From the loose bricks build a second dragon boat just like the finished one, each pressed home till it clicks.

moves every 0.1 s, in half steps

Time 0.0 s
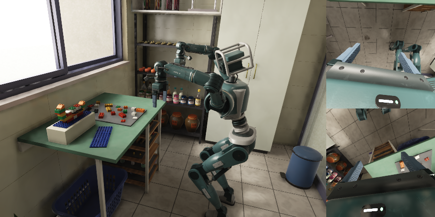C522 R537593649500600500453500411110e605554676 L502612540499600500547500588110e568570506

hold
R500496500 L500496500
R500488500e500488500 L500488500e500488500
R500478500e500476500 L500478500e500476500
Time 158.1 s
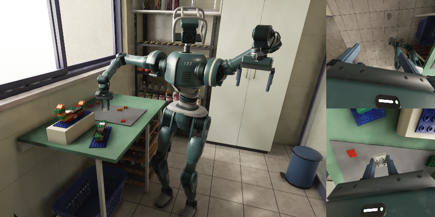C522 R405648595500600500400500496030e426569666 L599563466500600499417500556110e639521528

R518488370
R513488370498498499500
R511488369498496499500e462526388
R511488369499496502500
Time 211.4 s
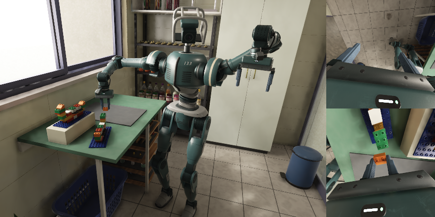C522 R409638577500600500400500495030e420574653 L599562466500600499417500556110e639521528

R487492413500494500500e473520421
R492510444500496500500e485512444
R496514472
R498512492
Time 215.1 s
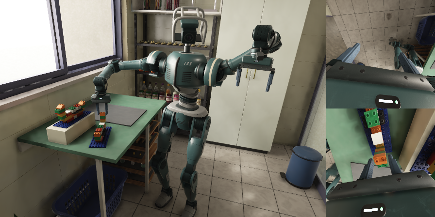C522 R408642567500600500400500492041e416579640 L599562466500600499417500556110e639521528

R500494500
R500472500
R500444500500500500512
R508416502
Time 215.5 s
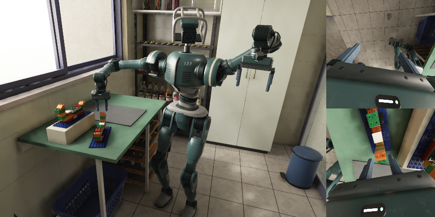C522 R408634567500600500400500492048e416577641 L599562466500600499417500556110e639521528

R520404505501500498527
R526418507
R528444508
R519472504
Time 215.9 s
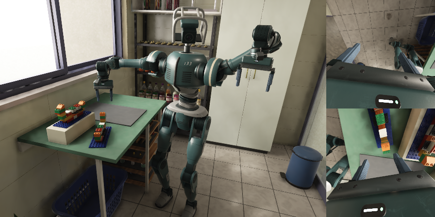C522 R413620568500600500400500492070e416574642 L599563466500600499417500556110e639521528

hold
hold
R500502500
hold
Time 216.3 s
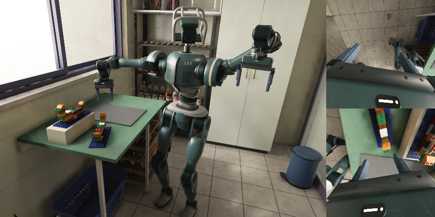C522 R414618568501600500400500492070e416573642 L599562466500600499417500556110e639521528

hold
hold
hold
hold
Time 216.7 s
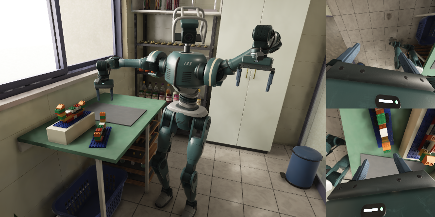C522 R414618568501600500400501492070e416573642 L599562466500600499417500556110e639521528

done
